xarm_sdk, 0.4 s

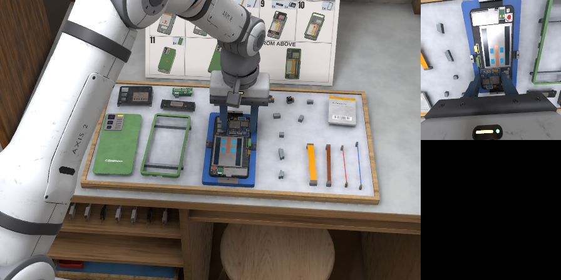R 592 -220 41, 0 0 -100, -11 99 0, 46. Base. Camera -281 -346 912, 68 14 -72, 19 -98 -1
arm.set_servo_cartesian([592.0, -220.0, 40.8, 180.0, 0.0, -173.5])
arm.set_gripper_position(353)
base.move(0.0, 0.0, 0.0)

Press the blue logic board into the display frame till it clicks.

arm.set_servo_cartesian([591.4, -220.0, 46.7, 180.0, 0.1, -173.5])
arm.set_gripper_position(106)
